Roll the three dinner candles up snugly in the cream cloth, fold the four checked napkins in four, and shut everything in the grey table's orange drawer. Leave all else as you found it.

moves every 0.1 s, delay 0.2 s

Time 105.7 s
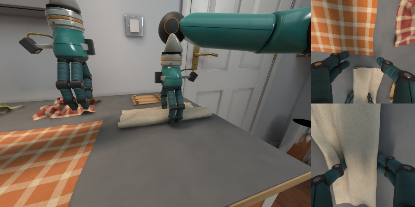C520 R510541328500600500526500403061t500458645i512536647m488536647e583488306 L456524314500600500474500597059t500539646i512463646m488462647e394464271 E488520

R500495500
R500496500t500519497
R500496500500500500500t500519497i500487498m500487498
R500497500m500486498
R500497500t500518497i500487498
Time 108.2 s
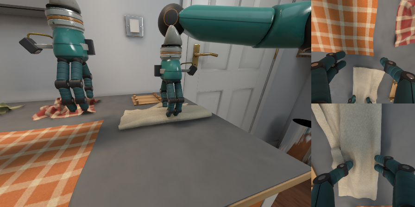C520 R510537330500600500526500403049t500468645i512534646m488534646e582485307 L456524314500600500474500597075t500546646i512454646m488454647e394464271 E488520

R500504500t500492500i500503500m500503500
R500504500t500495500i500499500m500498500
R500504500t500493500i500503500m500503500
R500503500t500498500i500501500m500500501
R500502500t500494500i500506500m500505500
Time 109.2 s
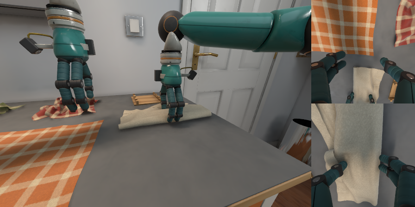C520 R510540330500600500526500403071t500455645i512543646m488543647e582487307 L456524314500600500474500597075t500546646i512454646m488454647e395464271 E488520

R500488500 L511504503
R501486500 L513505504
R501487500 L515505504
R501490500 L516506504
R504494501 L517506505
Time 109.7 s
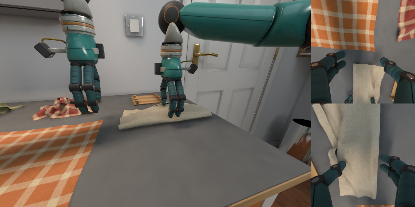C520 R510535330500600500526500403075t500453645i512545646m488545647e582485307 L461526316500600500474500597075t500546646i512454646m488454647e398465274 E488520

R509497502 L517506505
R516500503e514494496 L518506505
R524500504 L518507505
R529500505 L517506505
R533501506 L517506504
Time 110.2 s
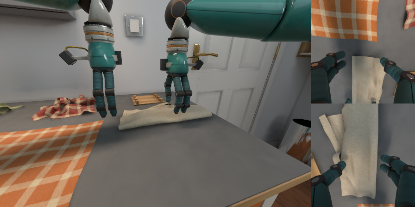C520 R515531333500600500527500404075t500453645i512545646m488546647e585481308 L470528320500600500473500596075t500547646i512454646m488454647e406466279 E488520

R534500506 L515505504
R532500506 L513505504
R527500505 L511504503
R522500504 L508503502
R514499503 L505502501
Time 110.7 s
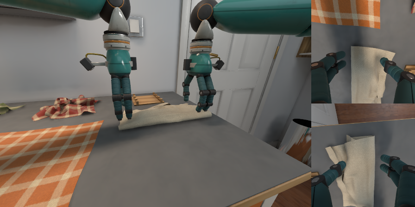C520 R533533335499600500526500403075t500453645i512545646m488546647e599480301 L479532321500600500474500597075t500547646i512454646m488454647e414469282 E488520

L502501501
hold
hold
R500501500 L500501500t500501500i500499500m500499500
R500504501t500497500i500504500m500503500 L501503500t500504500i500496500m500496500
R500507502 L501506501
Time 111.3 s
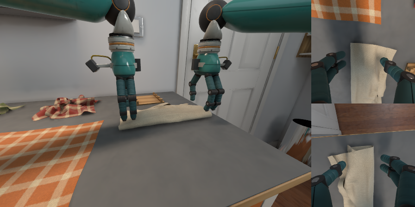C520 R537531337499600500527500404075t500453645i512545646m488546647e603477300 L480531322500600500473500596075t500547646i512454646m488454647e416468284 E488520

R500508503m500503500 L501509501
R500509504i500501500 L501510501i500499500
R499510503 L501509502
R499509502 L501508502
R500507501 L501508500
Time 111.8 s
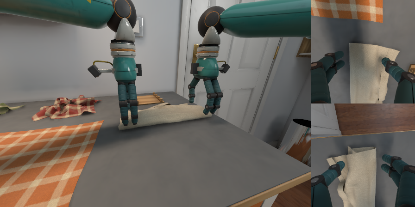C520 R537535338499600500527500404081t500451645i512549646m488548647e602479300 L481535323500600500473500596082t500550646i512451647m488451647e417470284 E488520

R500506500 L500507500
R500506500 L500505500
R500505500 L500504500
R500504500 L500504500
R500503500 L500504500
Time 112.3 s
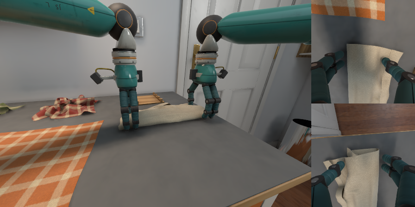C520 R537541337499600500526500403081t500450645i512549646m488549647e602483298 L482541322500600500474500597083t500550646i512451647m488451647e418474283 E488520

hold
hold
hold
Rt500503500i500498500m500498500 Lt500497500i500502500m500502500
Rt500506500i500495500m500496500 Lt500493500i500505500m500505500
Rt500502500i500498500m500499500 Lt500498500i500502500m500502500
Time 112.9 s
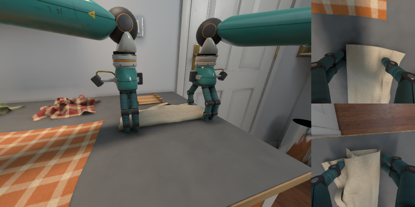C520 R537542337499600500526500403081t500450645i512549646m488549647e602483298 L482542322500600500474500597083t500550646i512451647m488451647e418475283 E488520

Rt500505500i500495500m500496500 Lt500494500i500505500m500505500
Rt500498500i500499500m500499500 Lt500502500i500501500m500501500
Rt500504500i500494500m500494500 Lt500496500i500506500m500506500
Rt500499500i500500501m500499500 Lt500501500i500501500m500501500
Lt500497500i500504500m500504500
Rt500502500i500498500m500498500 Lt500491499i500509500m500508500
Rt500508499i500493499m500494499 Lt500488498i500510499m500510499
Rt500513499i500489499m500490499 Li500509499m500509499
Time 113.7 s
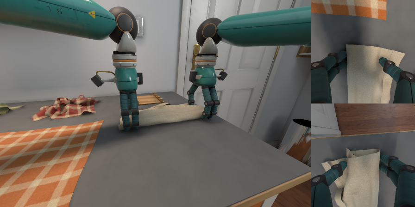C520 R537542337499600500526500403071t500455646i512544647m488543647e602483298 L482542322500600500474500597070t500544646i512457647m488457647e418475283 E488520

Rt500513498i500490499m500490499 Lt500494499i500507499m500507499
Rt500509499i500491499m500492500 Lt500498500i500503500m500503500
Rt500505500i500494500m500494500 Lt500503501i500498501m500498501
Ri500496500 Lt500507501i500493501m500493501
Lt500508501i500492501m500492501
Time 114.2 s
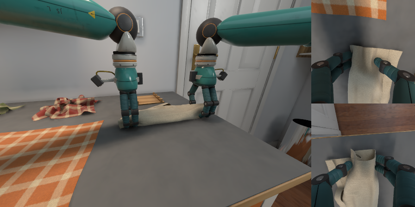C520 R537542337499600500526500403046t500469644i512532646m488533646e602483298 L482542322500600500474500597046t500532644i512469646m488469646e418475283 E488520

Li500494500
Rt500500501 Lm500497500
Rt500499501m500499501
Ri500500501
Rt500499500m500500501 L500500501t500498500i500502500m500502500
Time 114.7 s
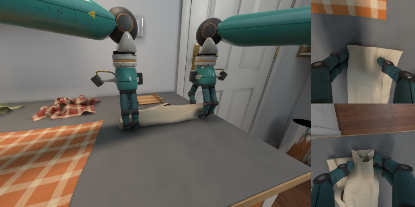C520 R536540339499600500527500404040t500471645i512528646m488529646e602482300 L481540323500600500473500596062t500540645i512461647m488461647e418473284 E488520

Rt500496500i500504501m500503500 Lt500493499i500505499m500505499
Rt500493500i500507500m500507500 Lt500497500i500502500m500502500
Rt500493500i500508500m500507500 Lt500493499i500505499m500506499
Lt500495500i500504500
Lt500497500m500503500
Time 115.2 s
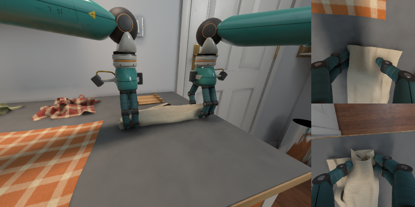C520 R536540339499600500527500404047t500467645i512531647m488531647e602482300 L481540323500600500473500596055t500536645i512464646m488464646e418473284 E488520

Lt500499500i500503500m500502500
hold
Rt500502500i500498500m500498500
Rt500507499i500495499m500494499 Lt500501501i500499501m500500501
Rt500511499i500491499m500491499 Lt500503501i500498501m500498501
Rt500511498i500491499m500491499 Lt500503501i500497501
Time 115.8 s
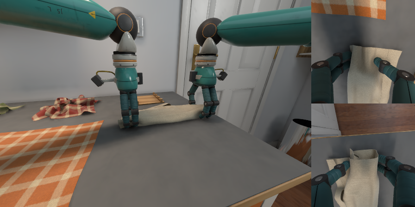C520 R537542337499600500526500403055t500464645i512536647m488535647e602483298 L482542322500600500474500597047t500532645i512468646m488468646e418475283 E488520

Rt500506499 Lm500498500
Rt500503500i500496500m500496500 Li500499500
Rt500500501i500499500m500499500 Lt500497499i500503499m500503499
Rt500497501i500502500m500502500 Lt500493498i500506499m500506499
Rt500494501i500505501m500505501 Lt500490498i500507499m500508499
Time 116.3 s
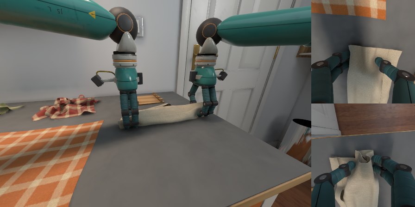C520 R537542337499600500526500403034t500475644i512526646m488525646e602483298 L482542322500600500474500597052t500535646i512466647m488466647e418475283 E488520

Rt500493501i500505501m500506501 Lt500493499
Li500504500
Lm500502500
Rt500503500i500498500m500497500
Rt500508499i500495499m500494499 Lt500502501i500499500m500499500
Rt500511497i500492498m500491498 Lt500505502i500497501m500497501
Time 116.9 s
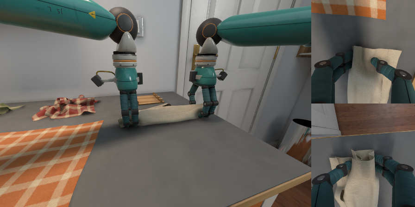C520 R537542337499600500526500403046t500468645i512531647m488531647e602483298 L482542322500600500474500597035t500525644i512474646m488474646e418475283 E488520

Rt500509498i500492499m500492499 Lt500505501
Rt500504500i500495500m500496500
Ri500498501
Rt500499501 Lt500497500i500502500m500502500
Rt500497501i500502501m500502501 Lt500493499i500505499m500505499
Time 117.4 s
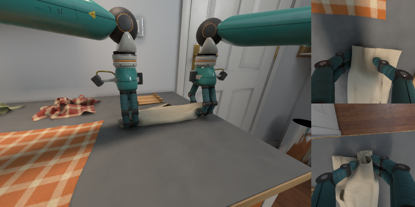C520 R537542337499600500526500403027t500478643i512522645m488522646e602483298 L482542322500600500474500597042t500530645i512471647m488471647e418475283 E488520

Rt500495501i500504501m500504501 Lt500489497i500508498m500508498
Rt500495501m500504501 Lt500490497i500508498m500508498
Ri500503500m500503500 Lt500495499i500505499m500504499
Lt500500501i500502500m500501500
Rt500502499i500497499m500497499 Li500500501m500500501
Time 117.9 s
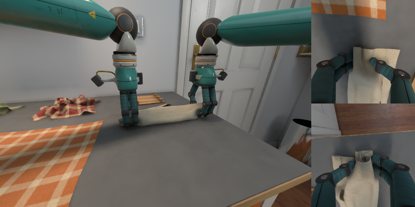C520 R537542337499600500526500403034t500474645i512525647m488525647e602483298 L482542322500600500474500597025t500521643i512478645m488478645e418475283 E488520

Rt500506499i500494499m500494499 Lt500503501i500498501m500499501
Rt500510497i500492498m500492498 Lt500505501i500496501m500497501
Rt500509497i500493498m500493498 Lt500505502m500497501
Rt500511497i500491498m500491498 Lt500500501i500501500m500500501
Rt500507499m500494499 Lt500494499i500505499m500504499
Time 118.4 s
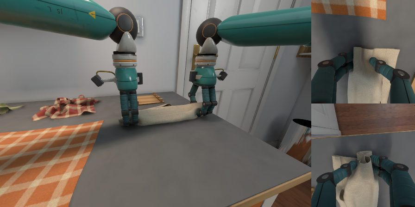C520 R537542337499600500526500403023t500480643i512520645m488520645e602483298 L482542322500600500474500597029t500523644i512478646m488477646e418475283 E488520

Rt500503500i500497500m500497500 Lt500489497i500508498m500508498
Rt500499502m500499501 Lt500490497i500508498m500508498
Ri500501501m500500501 Lt500490497i500509498m500509498
Rt500496502i500503501m500502501
Ri500503502 Lt500493498i500507499m500507498
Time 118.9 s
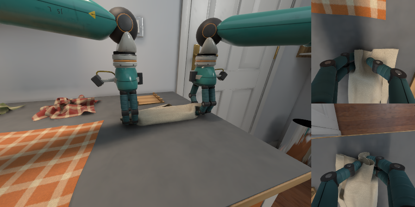C520 R537542337499600500526500403011t500486643i512514644m488515645e602483298 L482542322500600500474500597013t500514643i512485644m488483645e418475283 E488520

Rt500501500i500500501m500499500 Lt500496499m500505499
Rt500506498i500496499m500496499 L500500501t500499501i500502501m500502501
Lt500502502i500500501m500500501
Rt500509497i500493498m500493498 Lt500500501i500501500m500501500
Rt500510496i500492497m500491497 Lt500500501i500501500m500501500
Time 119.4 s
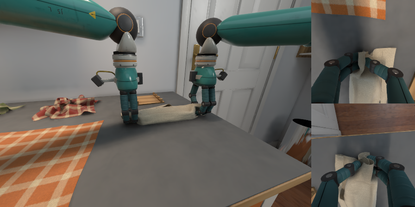C520 R537542337499600500526500403010t500487643i512514645m488514645e602483298 L482542322500600500474500597002t500509642i512490645m488489644e418475283 E488520

Rt500515493i500488495m500487495 Lt500494498i500505499m500505499
Rt500515493i500487495m500486495 Lt500486494i500511496m500512496
Rt500515493 Lt500482490i500515493m500516493
Rt500515492i500487495m500486494 Lt500483491i500515493
Rt500515492m500485494 Li500515493m500515494
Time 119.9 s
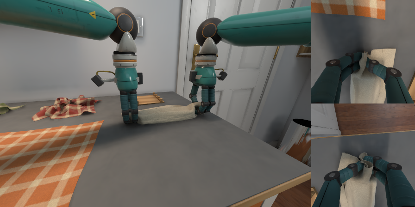C520 R537542337499600500526500403000t500494641i512508644m488510644e602483298 L482542322500600500474500597000t500506642i512492645m488492644e418475283 E488520

Ri500487494
Rt500516491 Lm500515493
Rm500484493 Lt500483491i500516493
hold
Lt500483490m500515493
Ri500487494 Lt500482490
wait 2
R500499500 L499499500m500516493
R500497500 L500497500
R500495500 L500495500i500517492
R500495500 L500494500m500516492
R499494500 L500493500
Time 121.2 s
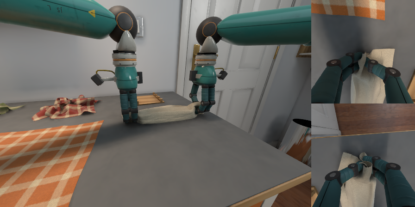C520 R537541337500600500526500403000t500494642i512507644m488509645e602483298 L482541322500600500474500597000t500506643i512493645m488492645e418475283 E488520

R499493500 L501493500
R500492500 L501493500
R500493500 L500493500
R500493500 L500493500
R499493500 L500493500
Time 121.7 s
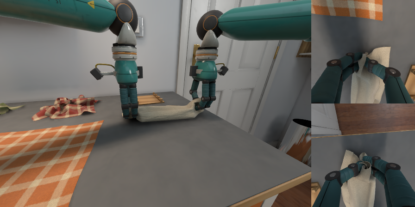C520 R536536339499600500527500404000t500495642i512507644m488509645e602480301 L481536324500600500473500596000t500506643i512493645m488493645e418471284 E488520

R499493500 L500493500e501492501
R499495500 L500494501
R500496500 L501495500
R500496500 L500497500
L500498500
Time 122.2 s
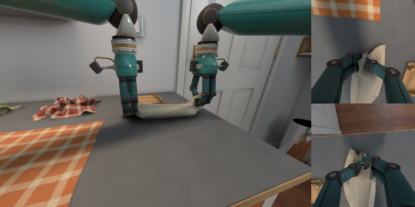C520 R537534337499600500526500403000t500495642i512507644m488509645e602480299 L482534323500600500474500597000t500506643i512493645m488493645e418470284 E488520

hold
hold
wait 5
R501498497 L501498497
R502496493 L502496494
R503494491 L502494492
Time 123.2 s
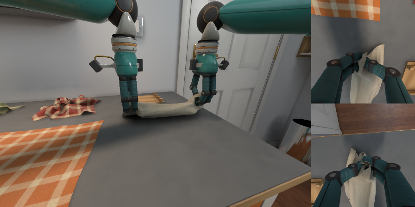C520 R536532339500600500527500404000t500495642i512507644m488509645e602478301 L481532324500600500473500596000t500506643i512493645m488493645e418468284 E488520

R503493490 L502493490
R503493489 L503493489
R503493489 L503492489
R503492489 L503492488
R503491488 L503492487
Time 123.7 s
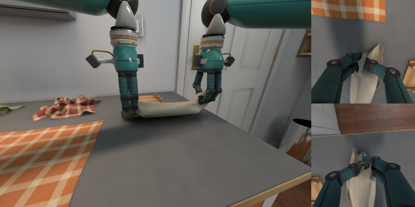C520 R538530332499600500526500403000t500495642i512507644m488509645e605478297 L483530318500600500474500597000t500506643i512493645m488493645e417468283 E488520

R503492487 L504492487
R503493487 L504493487
R503493487 L503493487
R504494487 L503494488
R504494488 L504494488
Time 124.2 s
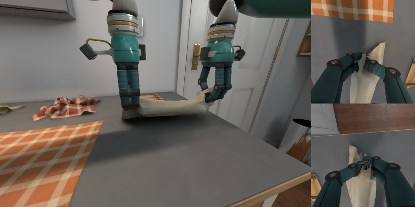C520 R540526326499600500526500403000t500495642i512507644m488509645e609475295 L485526311500600500474500597000t500506643i512493645m488493645e416465283 E488520

R503495488e507492495 L504495487
R503495486 L504495487
R504495486 L504495486
R504494486 L504495485
R504495485 L504495485
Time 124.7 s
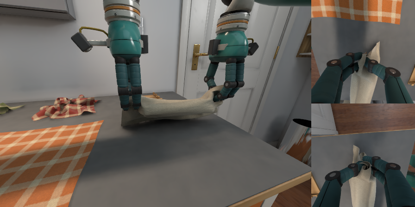C520 R541522320499600500527500404000t500495642i512507644m488509645e612470294 L487522306500600500473500596000t500506643i512493645m488493645e415462283 E488520

R504496484 L504495485
R504496485 L504495485
R504495486 L504496486
R504495486 L504496486
R504496487 L504496486
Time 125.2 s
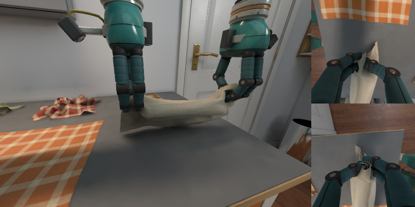C520 R544521311499600500526500403000t500495642i512507644m488509645e616469289 L489521296500600500474500597000t500506643i512493645m488493645e416462282 E488520

R503497487 L503496488
R503497489 L503497489
R503497490 L503497490
R502498492 L502498492
R501498494 L502498494
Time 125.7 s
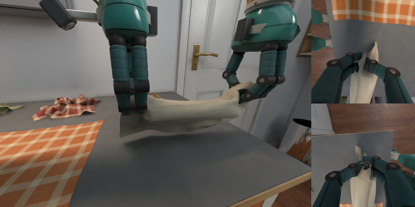C520 R546519304499600500526500403000t500495642i512507644m488509645e619466285 L491519289500600500474500597000t500506643i512493645m488493645e416461283 E488520

hold
R500499499
hold
hold
hold
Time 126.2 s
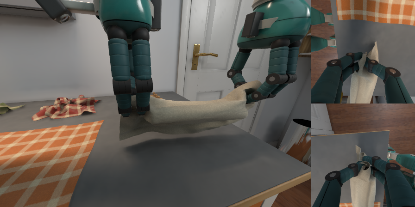C520 R547518301499600500526500403000t500495642i512507644m488509645e620465284 L492518286500600500474500597000t500506643i512493645m488493645e417460283 E488520

R500503501 L499503500
R500506502 L499505501
R500507502 L499507502
R499507502 L499508503
R499507504 L499508504
R498507506 L499506506
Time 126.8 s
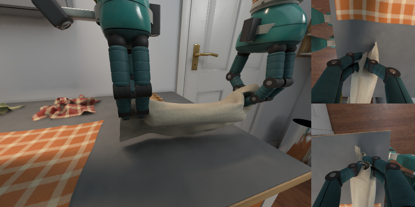C520 R546520301499600500526500403000t500495642i512507644m488509645e620466284 L492520287500600500474500597000t500506643i512493645m488493645e417461283 E488520

R498506508 L498505508
R498506510 L497506510
R498506510501500499500 L497506510
R497506510 L497506510
R497505510 L497505509
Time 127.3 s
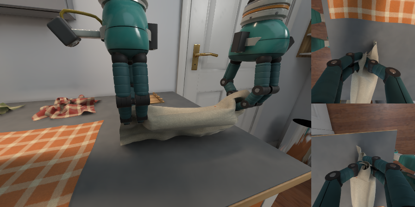C520 R545524305499600500526500403000t500495642i512507644m488509645e619469286 L491524291500600500474500597000t500506643i512493645m488493645e416464283 E488520

R498505509 L497505509
R498505508 L498506509
R498506508 L498506509
R498506509 L498506508
R497506508 L497506508
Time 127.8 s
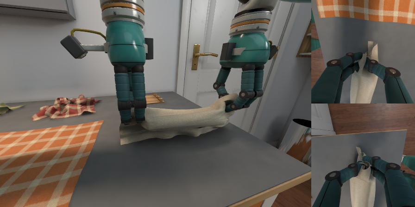C520 R544527310500600500526500403000t500495642i512507644m488509645e616472288 L489527296500600500474500597000t500506643i512493645m488493645e416466283 E488520

R498505508 L497505507
R498505507 L498505508
R498505507500500501500 L498505507
R498505507 L498505506
R499505507 L498505507
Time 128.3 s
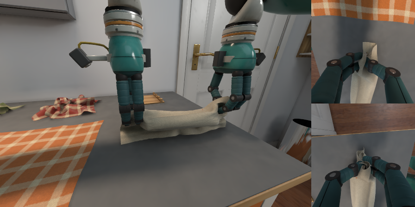C520 R542528316500600500527500404000t500495642i512507644m488509645e614473292 L488528301500600500473500596000t500506643i512493645m488493645e415466283 E488520

R499505506 L498505507
R498505506 L499505506
R498505506 L499505505
R499504505 L499505504
R499504503 L498504503
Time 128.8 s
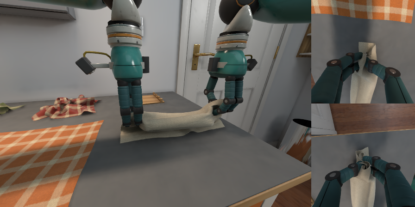C520 R541531320499600500527500404000t500495642i512507644m488509645e612475293 L487531305500600500473500596000t500506643i512493645m488493645e415468283 E488520

R499505502 L499504503
R500505502 L499505503
R500505502 L500506501
R500506501 L500506501
R500506501 L500506501
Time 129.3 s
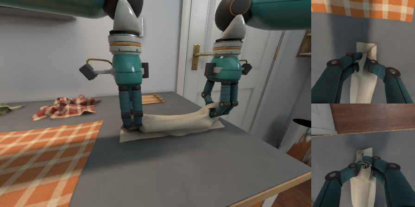C520 R541536320499600500526500403000t500495642i512507644m488509645e612479292 L487536306500600500474500597000t500506643i512493645m488493645e416471283 E488520

R500506501 L500506501
R499505501 L500505501
R499503500 L500503501
R500502500
hold
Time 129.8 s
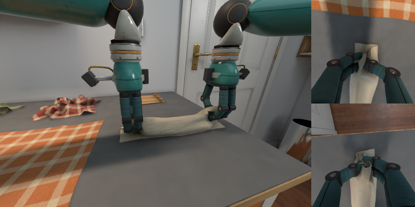C520 R541539321499600500526501403000t500495642i512507644m488509645e612480292 L487539306500600500474500597000t500506643i512493645m488493645e416473283 E488520

L500500500
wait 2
Rt500509495i500493497m500491495 Lt500489494i500510495m500509495
Rt500492501i500509501m500506500 Lt500507500i500493500m500493500
Rt500476504i500522503m500519502 Lt500523502i500479501m500479501
Rt500473504i500524503m500523502 Lt500527503i500476501m500476502
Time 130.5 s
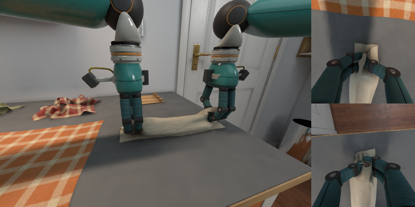C520 R541539321499600500526501403000t500494642i512507644m488509645e612480292 L487539306500600500474500597000t500506643i512492645m488492645e416473283 E488520

Li500482501
Rt500492500m500508500 Lt500509501m500492501
Rt500498500i500503500 Lt500502500
Li500499500
L500501500
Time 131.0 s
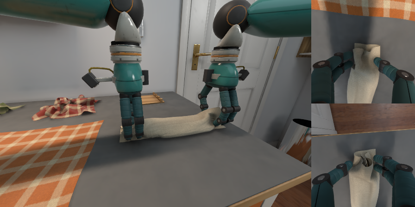C520 R541539321499600500526501403046t500468645i512531647m488531646e612480292 L487539306500600500474500597046t500532645i512469646m488469647e416473283 E488520

hold
R500501500
hold
R500501500 L500501500
hold
R500501500
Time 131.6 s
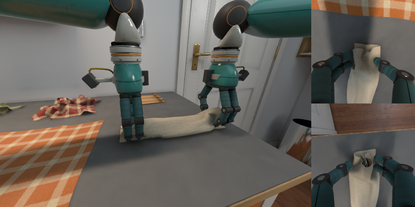C520 R541540321499600500526501403046t500468645i512531647m488531646e612481292 L487540306500600500474500597046t500532645i512469646m488469647e416473283 E488520

hold
L500501500
hold
hold
Rt500497500i500502500m500503500 Lt500503500i500497500m500498499
